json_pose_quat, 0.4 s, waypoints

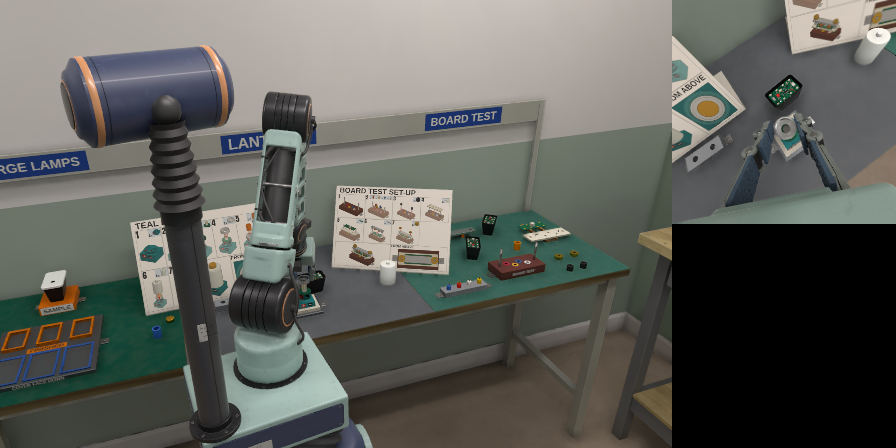R 466 -226 124, 52 -27 -81, -46 -89 0, 37. Base. Camera -796 200 907, 83 -35 -42, -40 -92 -2
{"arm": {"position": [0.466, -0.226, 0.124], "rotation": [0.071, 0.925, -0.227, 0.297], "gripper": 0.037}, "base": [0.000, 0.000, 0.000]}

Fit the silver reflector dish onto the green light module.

{"arm": {"position": [0.465, -0.227, 0.114], "rotation": [0.071, 0.925, -0.223, 0.298], "gripper": 0.033}}
